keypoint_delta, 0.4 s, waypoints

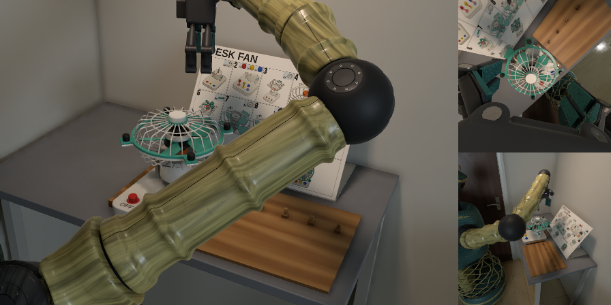R -44 403 1106, -1 100 0, -2 0 -100, 112. Camera 1543, 2 49 87, 100 -4 0

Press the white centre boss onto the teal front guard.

R500499500503499500503500500
